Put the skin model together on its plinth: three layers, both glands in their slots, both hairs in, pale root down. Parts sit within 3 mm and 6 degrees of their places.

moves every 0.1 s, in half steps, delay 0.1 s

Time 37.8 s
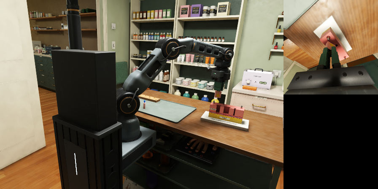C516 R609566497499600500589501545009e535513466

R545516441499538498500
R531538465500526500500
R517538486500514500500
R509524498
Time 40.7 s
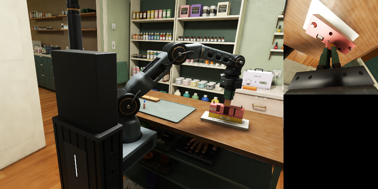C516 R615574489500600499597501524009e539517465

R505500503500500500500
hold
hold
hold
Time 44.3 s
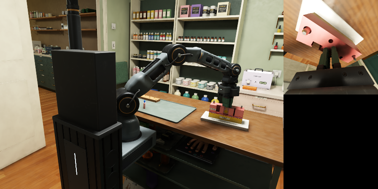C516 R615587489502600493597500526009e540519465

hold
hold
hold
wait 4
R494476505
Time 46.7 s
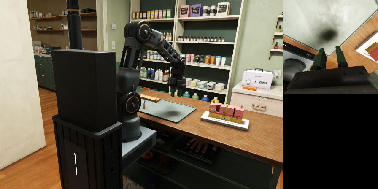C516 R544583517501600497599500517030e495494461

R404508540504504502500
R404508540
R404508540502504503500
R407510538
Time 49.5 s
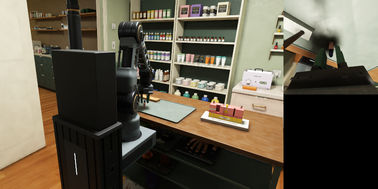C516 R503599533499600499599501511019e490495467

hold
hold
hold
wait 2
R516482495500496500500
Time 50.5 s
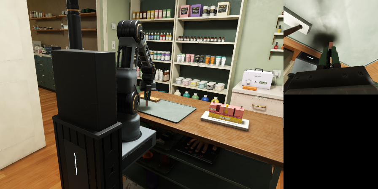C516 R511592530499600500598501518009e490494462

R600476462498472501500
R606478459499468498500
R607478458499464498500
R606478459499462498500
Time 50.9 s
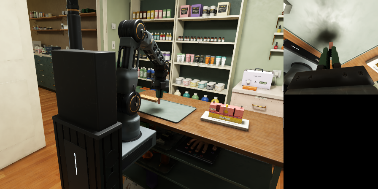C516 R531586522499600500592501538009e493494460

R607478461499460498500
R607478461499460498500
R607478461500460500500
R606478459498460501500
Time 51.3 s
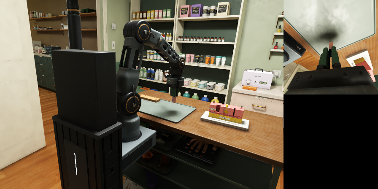C516 R553581514499600500578501563009e501495462

R606478459497460500500
R607478461499460498500
R607478461500462500500
R607478461500464500500
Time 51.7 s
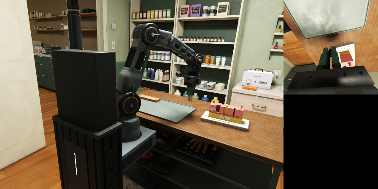C516 R574575506499600500556501583009e512499464

R605478462500466500500
R603480462500470500500
R598484463499474498500
R583500470499480498500
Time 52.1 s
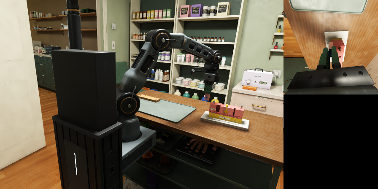C516 R596570498498600500535501594009e526506464

R562512479500488500500
R538518490500494500500
R516516498
R504512502
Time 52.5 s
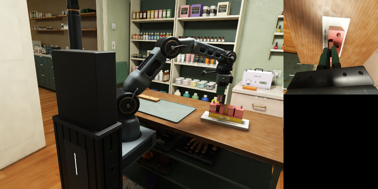C516 R606572494498600500528501596009e532511464

R504510502
R506508501
R504508499
hold
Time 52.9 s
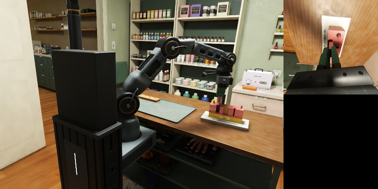C516 R606573494499600500527501596009e533511464

R504502502
hold
hold
R504508502
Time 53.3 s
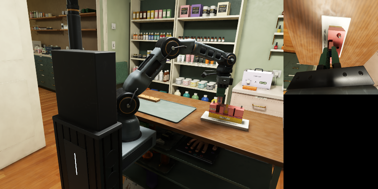C516 R606573494499600500527501596009e532511465

R503514500500502500500
R503520500
R504522502
R504522502
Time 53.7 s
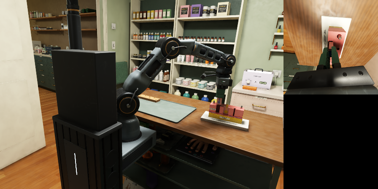C516 R606576494499600500528501596009e533511465

R504518502
R506512501
hold
hold
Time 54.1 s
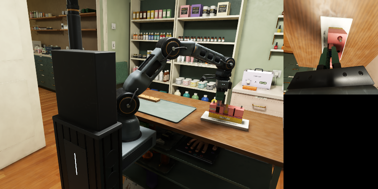C516 R606579494499600500528501596009e533512465

hold
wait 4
R506514501
R506526501
R504532502
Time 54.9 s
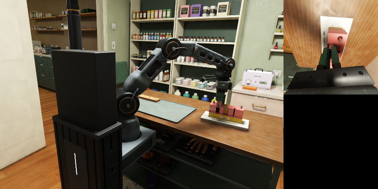C516 R606581494499600500528501596009e533512465

R503530500
R503526500
R506520501
hold
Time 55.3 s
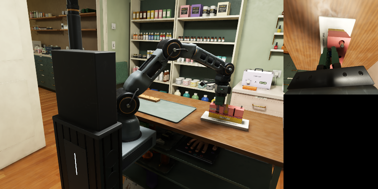C516 R606586494499600500528501596009e534513465

hold
hold
R504504499500500500518
hold
hold
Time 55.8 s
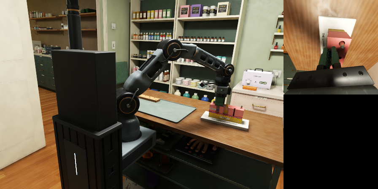C516 R606587494499600500528500596009e535513465

R504502502
hold
hold
hold
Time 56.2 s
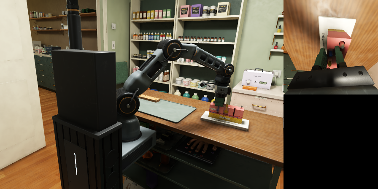C516 R606587494499600500528501596027e535513465

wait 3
R494476512
R480454526500502500503
R455462549500504500500
R432490569500506500506
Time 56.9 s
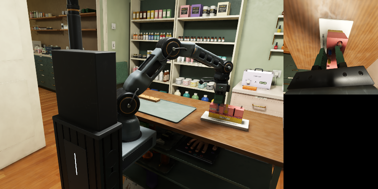C516 R604582496499600500529500596027e532511466

R421510581500506500500
R418514583500506500507
R421516581501508502500
R421514578501510502509
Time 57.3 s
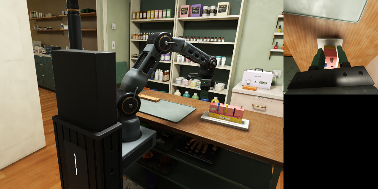C516 R585581514500600499534501594040e520505471

R423514574501510502500
R420514576501510502509
R420516579501510502500
R420516579501510502506
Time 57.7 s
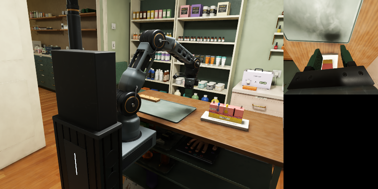C516 R567584530500600500541500591058e513503475

R421514578500510500500
R419516578498512501500
R419516578501510502500
R419514578501510502500
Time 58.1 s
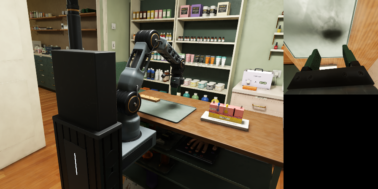C516 R549587547500600499548501588063e508504482

R419514578501510502500
R419516578501510502500
R419516578501508502500
R420518576500508500500
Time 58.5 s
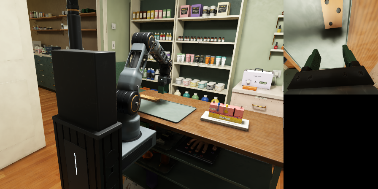C516 R531589563500600500554501584063e503507490

R423524574500506500500
R430532569501506502500
R447542552501504502500
R468548533501504502500
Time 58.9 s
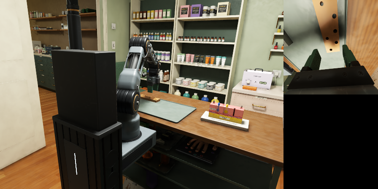C516 R515594578500600499558501581063e499513500

R487538516
R498522504
R503512498
hold
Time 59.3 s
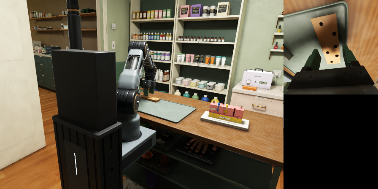C516 R512601581500600500559501580063e498516503

R503506498
hold
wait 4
R500502497
hold
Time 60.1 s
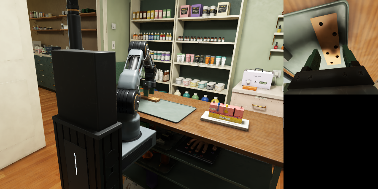C516 R512601581500600500559501580063e498516503

hold
hold
R503514498
R502524496
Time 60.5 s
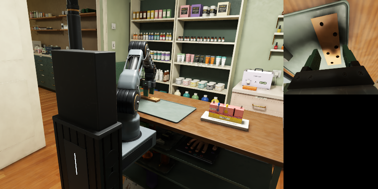C516 R511602581500600500559500580063e498516503

R500532497
R502532499
R502526499
R503516498
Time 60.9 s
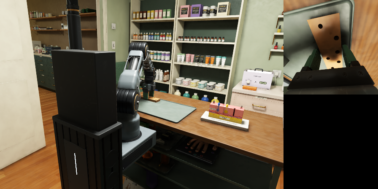C516 R511608581500600500559501580063e499518505

R503510498
hold
R502502499
R502500499500500500460
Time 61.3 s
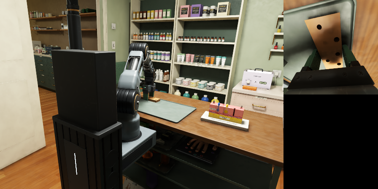C516 R511609581500600500559501580063e499518505

R502502499500500500460
R503502498500500500460
R503502498500500500460
R503502498500500500490
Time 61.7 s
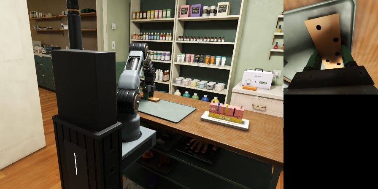C516 R511609581500600500559500580056e499518505

R502502499500500500490
R502502499500500500490
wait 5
R508478494500506500500
R517456486500512500500
R533448471500522500500
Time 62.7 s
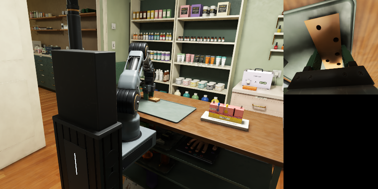C516 R512606580500600500562500579056e499515503

R550458457498532501500
R566466445498542501500
R577472436500550500500
R582478432500556500500
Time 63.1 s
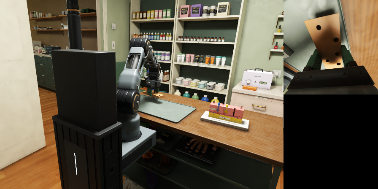C516 R523597571500600500580500560056e502509494

R583482431500562500500
R583482431500566500500
R583482431498570501500
R585482430498574501500
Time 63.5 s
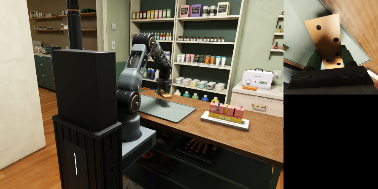C516 R538592558500600500597500524056e506506488

R583482431500576500500
R583482431500580500500
R583482431498580501500
R586484432497580500500
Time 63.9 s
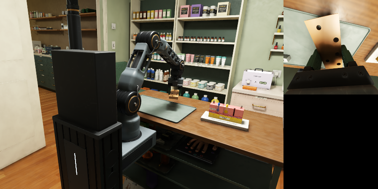C516 R557587542499600500592501461056e512504479

R583482431499580498500
R583482431500580500500
R583482431500578500500
R583484431500576500500
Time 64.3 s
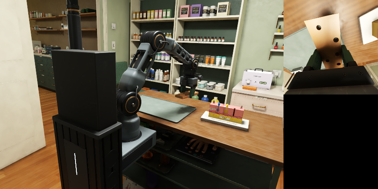C516 R575583527499600500554500416056e518505474

R583482431500574500500
R585482433500572500500
R585482433497568500500
R583484431497564500500
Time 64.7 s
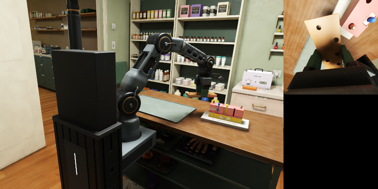C516 R590579514500600500509500400056e524507471

R583482431500560500500
R583484434500552500500
R578490441499544498500
R565504451499534498500
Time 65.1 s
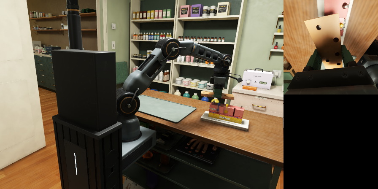C516 R609575498499600500462499407056e537515467

R550514463500524500500
R531518481500512500500
R513516494
R504512502
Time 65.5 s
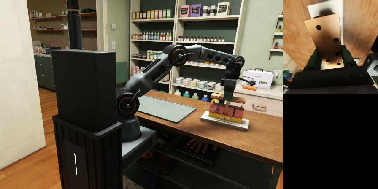C516 R617577492500600500449500414056e541520465

R504510505
hold
R505506503
hold
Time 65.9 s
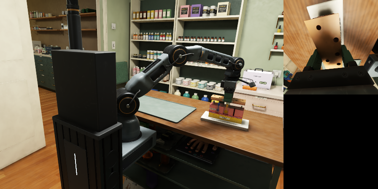C516 R617579492500600500449500414056e541519465

hold
hold
hold
hold
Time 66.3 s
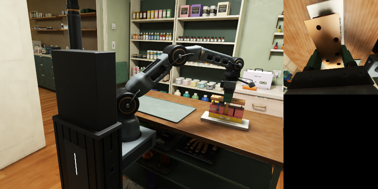C516 R617579492500600500449500414056e541520465

R506502501
R507502502
hold
R507502502
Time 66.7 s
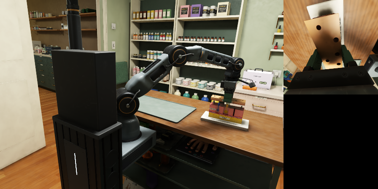C516 R617579492500600500449499414056e542520465

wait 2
R507508502500502500500
R507514502
R507520502
R506524501
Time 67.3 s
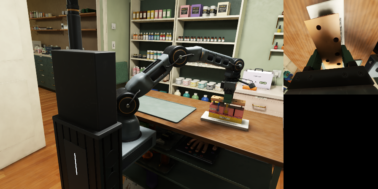C516 R617581492500600500448500415056e542520466

R506522501
R506518501
R507516502
R506516501
